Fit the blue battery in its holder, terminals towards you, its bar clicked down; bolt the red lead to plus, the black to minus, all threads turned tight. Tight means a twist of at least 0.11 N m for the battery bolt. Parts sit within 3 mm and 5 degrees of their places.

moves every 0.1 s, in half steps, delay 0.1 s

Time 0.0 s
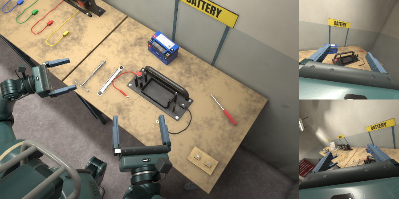C567 R489638298486507599595530512110e545690231 L421682355594507534534501406110e325738327

hold
R500496500 L500496500
R500484500e500484500 L500484500e500484500
R500470500e500468498 L500470500e500470498
R500456500e500456500 L500456500e500456500
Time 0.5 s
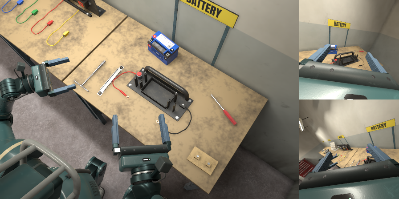C567 R489634298486507599595530512110e545686231 L421679355594507534534501406110e325734327

R500448500e498450504 L500448500e498448506
R500450500e498454504 L500452500e498450504
R500456500e500458502 L500456500e500456502
R500460500e500460500 L500458500e500460500
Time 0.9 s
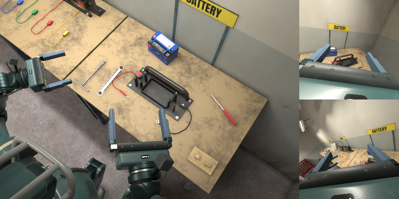C567 R489624298486507599595530512110e545676232 L421668355594507534534501406110e324724328

R500462500e500460498 L500460500e500460500
R500462500e500462500 L500462500e500462500
R500462500e500462500 L500462500e500462500
R500462500e500462500 L500462500e500462500
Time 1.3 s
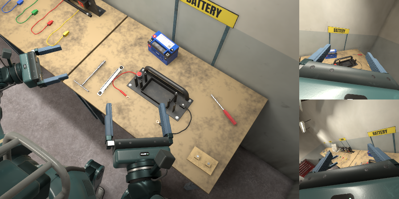C567 R489615298486507599595530512110e545667232 L421659355594507534534501406110e324715328

R500464500e500464500 L500464500e500464498
R500472500e502468496 L500472500e502472494
R500486500e502482494 L500486500e504486492
hold
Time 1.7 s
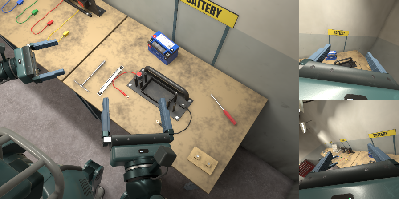C567 R489609298486507599595530512110e545661231 L421654355594507534534501406110e325710327

hold
hold
hold
hold
B506501496
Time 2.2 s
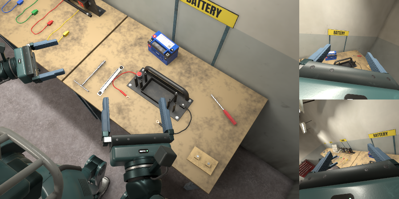C567 R489609298486507599595530512110e545661231 L421654355594507534534501406110e325710327

B517503487
B532506477
B544508468
B553509461
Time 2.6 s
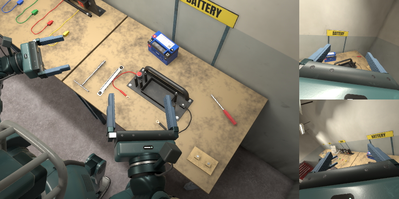C567 R495609303490506599595530507110e549661234 L430654363595507529529501404110e335710343

B558510457
B559510457
B556510458
B549508463
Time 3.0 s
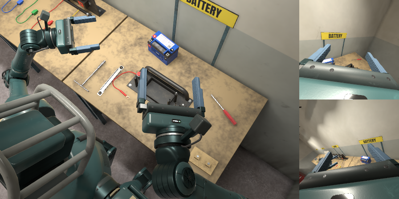C567 R513609316503507600595530495110e558661240 L456654384598507517517501401110e359710376

B539507471
B527505480
B512502491
hold
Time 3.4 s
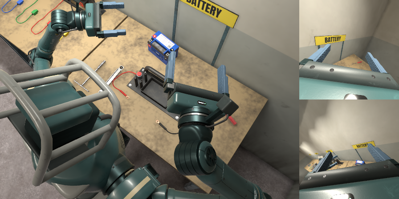C567 R525610323511507599595530488110e562661243 L474654395599507509509501400110e373710391

hold
hold
hold
hold
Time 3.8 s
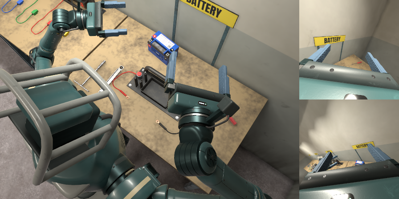C567 R524609322511507599595530488110e562661243 L473654394599507509509501400110e373710390

hold
R502514500496500500460 L506510506502504506500
R508530500492498498460 L514526514504508514500
R514556500486496498460 L526546524508512526500
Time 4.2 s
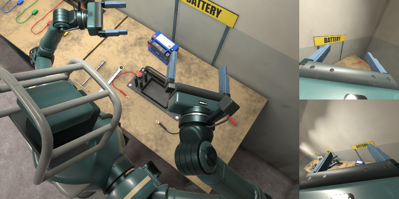C567 R525611322511508599595529487100e562663241 L474655395599510507507502400110e372708391

R520580500482496496464 L534564534514518536500
R526600500476494496500 L540580546516524544500e522454532
R528614500472492494500 L544592552516526550500e552466538
R528620500470492494500 L546596556518528552500e578476540
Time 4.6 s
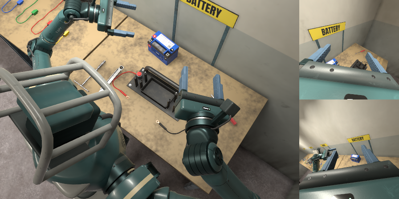C567 R529629322507523597596525487064e561674232 L482670403593537496491512401110e377699398

R530622498470494494500 L546596554520528554500e594482538
R530618498470494494500 L544594554520528554500
R530620496470492494500 L544594556520528554500
R528618496470492496500 L542594558518528554500
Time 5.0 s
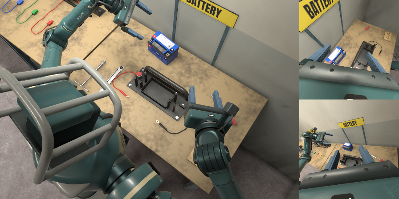C567 R536656322504543590598517487060e557682220 L492690415569571485464516408110e399695405

R530620496470494496500 L540592558520526554500
R530618498470494494500 L540590560520526552500
R530618496470492494500 L538588558520526552500
R530616496470492494500 L534582552518522546500
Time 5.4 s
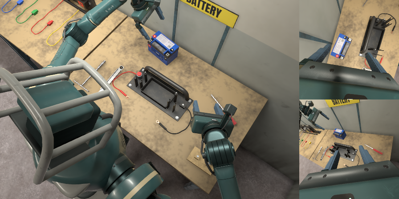C567 R542682321502562579599510490060e554686215 L500710428533593486440509420110e424688405

R530616496470494494500 L526574542514518536500
R530616496470494494500 L518564528510512522500
R530614494472494494500 L510554516508506512500
R526604494474494494500 L504538508
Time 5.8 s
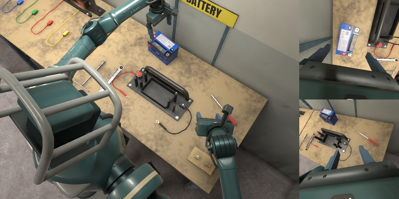C567 R549707320501578563600504494060e553692216 L505725436509599492430500429110e438684400

R522588496478496496500 L502522502
R516560498484498496500 L502510500500500500500
R510538498490498498500
R506518498
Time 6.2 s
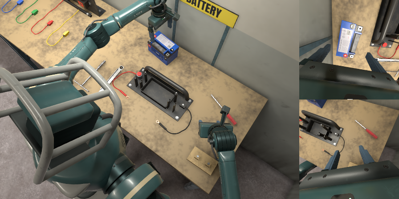C567 R553724320502586551600500496060e554696219 L506729436507599493430500429110e439685400

R502504500498500500500
hold
hold
R500500500 L502512500
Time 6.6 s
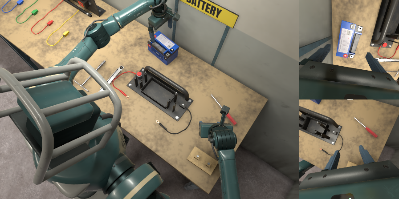C567 R553725319501587550600500497060e554696219 L506729436507599493430500429110e439685400

L504524500
L506544498500502500500
L506558498500502500494
L506568496500502500500
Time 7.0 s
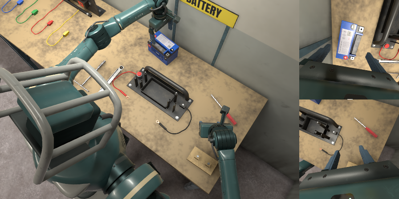C567 R553725319501587550600500497060e554696219 L507736436507599492429500430110e440688399

L506566496
L506560496
L504548496
L502530498
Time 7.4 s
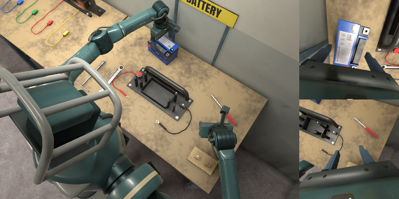C567 R553725320501587550600500497060e554696219 L508749435507599492429500430104e442693396

L502516500
L500508500
hold
hold
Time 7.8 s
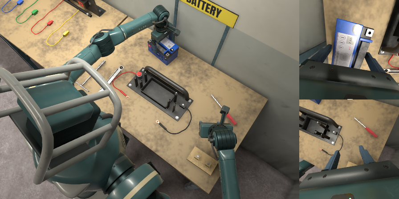C567 R553725319501587550600500497060e554696219 L508753435507599492429500430104e443694396

L500498500500500500460
L500498500500500500460
L500498500500500500460
L500500500500500500460
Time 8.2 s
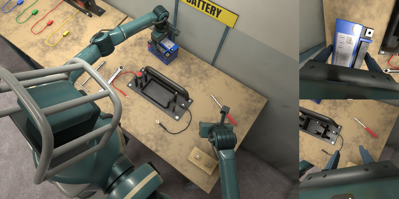C567 R553725319501587550600500497060e554696219 L508752435507599492429500430087e443694396

L502500500500500500490
L502500500500500500490
L502500500500500500490
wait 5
L502494500
L502488500
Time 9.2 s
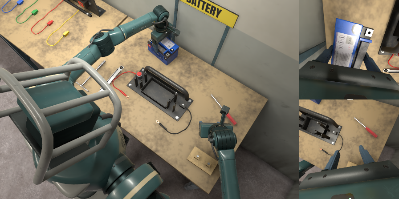C567 R553725320501587550600500497060e554696219 L508752435507599492429500430087e443694396

L502476500
L502460500
L502438494
L504416486502498496500
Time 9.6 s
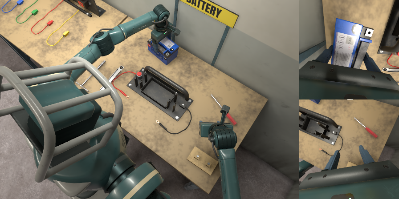C567 R554726320501587550600501497060e554696219 L508749435506600492429498430087e442693397

L500390474
L496384468500496498500e478482514
L498384458500496498500e482482510
L498400448500494498500e482478512
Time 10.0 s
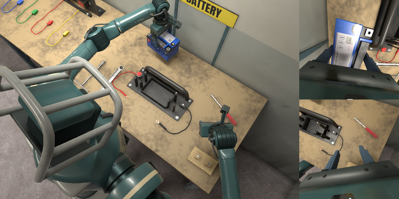C567 R553725320501587550600501497060e554696219 L507730428507599492431499428087e437690400

L496414438e478476514
L494430428502496498500e474474516
L492452414500494498500e472474516
L492468404500494498500e470484512
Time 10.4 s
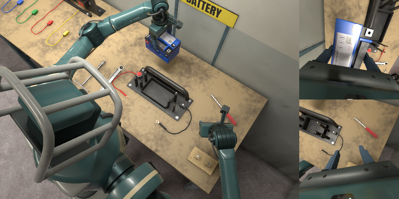C567 R553725320501587550600501497060e554696219 L506719413507600493434500425087e431686403

L490478398500496498500e478492508
L490480396500496498500e486490506
L492480396500496498500e496482504
L492480396500494498500e506488500
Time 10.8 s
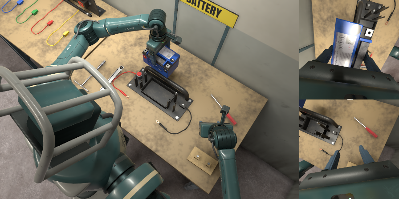C567 R553725320501587550600501497060e554696219 L504719391508600494437500422087e428685404

L492484406e508498498
L494486418498496498500e512504496
L498486444e512502496
L500486466e508498498
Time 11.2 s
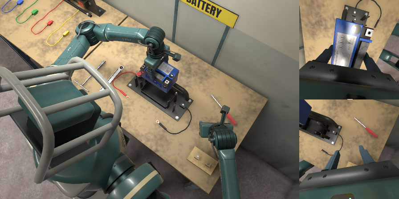C567 R553725320501587550600501497060e554696219 L502719374508599493440499420087e430686403

L500484486e504494500
L500484494e504492500
Le502496500
Le502496500
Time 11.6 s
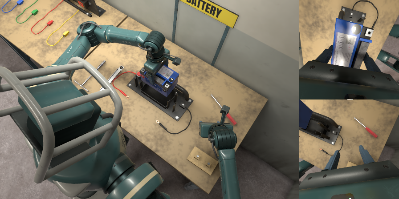C567 R553725320501587550600501497060e554696219 L502720372508599493439499420087e431686403

Le500490502
hold
hold
hold
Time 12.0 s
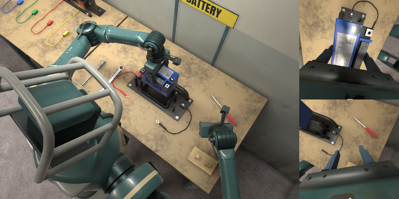C567 R553725320501587550600501497060e554696219 L502720372508599493439499420087e431686403

hold
L498482498
L498480496
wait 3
L498490498500498498500
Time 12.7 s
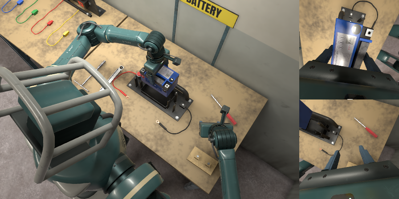C567 R553725320501587550600501497060e554696219 L502719372508599493439499420087e431686403

L496498498
L494516496500500498500
L494530496500500496500
L496544496
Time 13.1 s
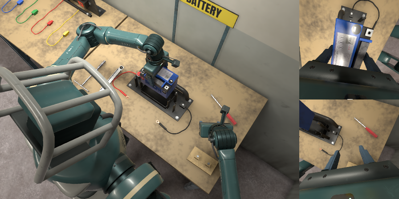C567 R553725320501587550600501497060e554696219 L501726372510599493440500420087e428689403

L496550498
L498552500
L498544500
L498528498
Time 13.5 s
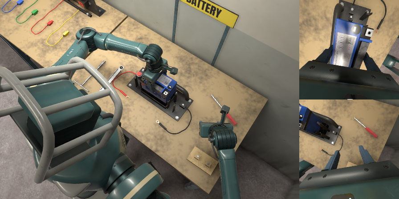C567 R553726320501587550600501497060e554696219 L501740372510599493440501420087e426696402

L498510498
L498494498
hold
hold
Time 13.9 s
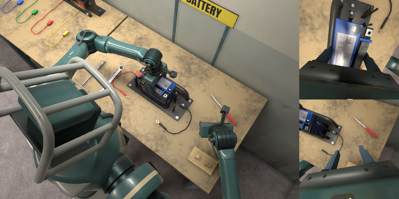C567 R553725320501587550600501497060e554696219 L501744372510599493440500420087e425697402

hold
hold
hold
L502480500
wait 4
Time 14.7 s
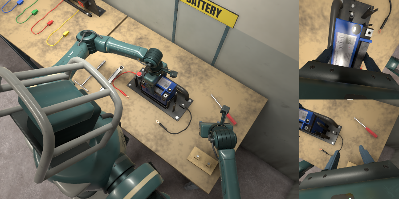C567 R553725320501587550600501497060e554696219 L501744372510599493440500420087e426697402

L500486498
L500488496498500498500
L498492496
L498492500
L500494498
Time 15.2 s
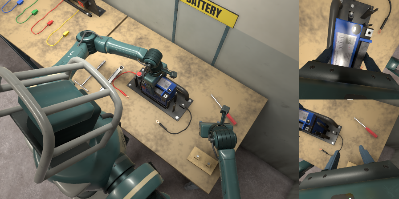C567 R553725320501587550600501497060e554696219 L501745371510599492440500420087e425698402

L500496498
L500496498
L500494498
L500494498
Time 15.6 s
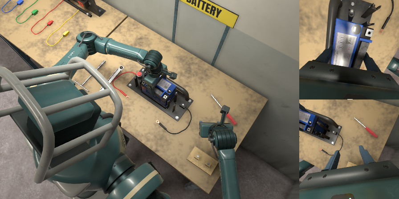C567 R553726320501587550600501497060e554696219 L501748371510599492440500420087e425699401

L500494498
L500494498
L500494498
L500494498
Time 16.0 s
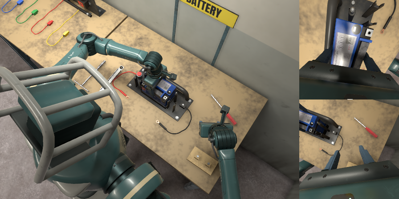C567 R553725320501587550600501497060e554696219 L501750371510599492440500420087e425700401

L500494498
L500494498
L500498498
L498500500
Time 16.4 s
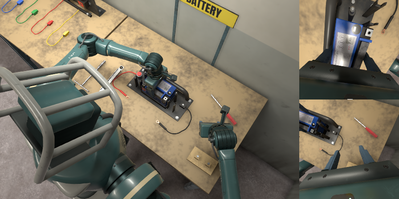C567 R553725320501587550600501497060e554696219 L501751371509599492440499420087e425700401

L498484500500500500500
L498484500500500498500
hold
hold
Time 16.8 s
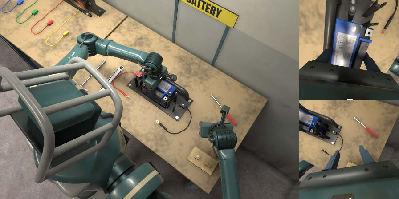C567 R553726320501587550600501497060e554696219 L501751371510599492440500420087e425700401

hold
hold
L500498498500498498510
L498498498500498498504
L500500500
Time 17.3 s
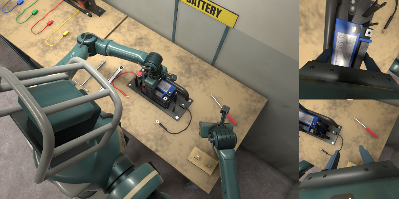C567 R553725319501587550600500497060e554696219 L501751371510599492440499420095e425701401

hold
hold
L496498500
L496488500
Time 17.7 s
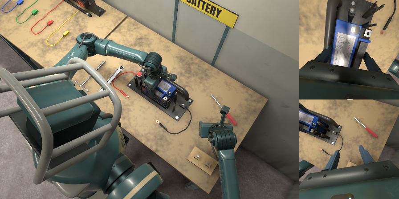C567 R553725319501587550600500497060e554696219 L501750371511599492441500420091e425700401

L498470500
L498454500
L496444502500492498500
L488440506500482496465
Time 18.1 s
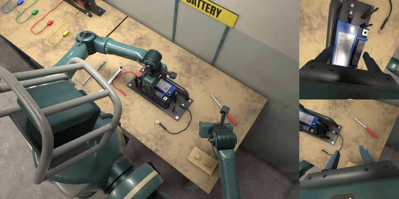C567 R553725319501587550600500497060e554696219 L501743371511599492441500419091e425697402

L470450516500470492500
L452464528502458490500
L434480538502446488500
L420492544500442486500
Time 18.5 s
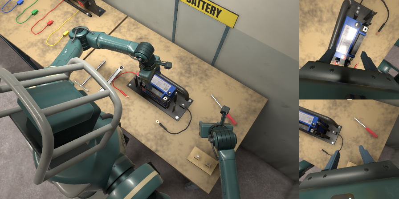C567 R553725320501587550600500497060e554696219 L493733375519598497464504407068e412694405

L412498548500440486500
L412500550502440486500
L412502550502440486500
L412504550502440486500
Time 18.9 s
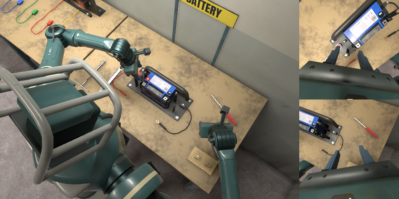C567 R553725320501587550600501497060e554696219 L475732386528595509509506401056e385690404

L414514548502440486500
L416524546502442486500
L422534542502444486500
L430542536500450488500
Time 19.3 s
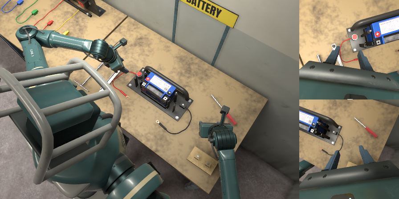C567 R553725319501587550600501497060e554696219 L456736396532592523551504414056e363681395

L446544528500460490500
L462540520502472494500
L478532512502484498500
L492522506500494500500
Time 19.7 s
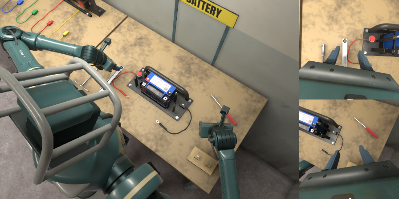C567 R553725319501587550600500497060e554696219 L446745401530590532572501431056e357677391

L498512500
hold
hold
hold
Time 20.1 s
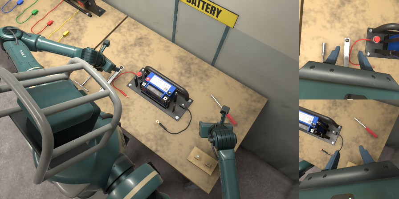C567 R553725320501587550600500497060e554696219 L445747402530590532573501431056e357678391

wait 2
L502502502
L502502504
L500502502
hold
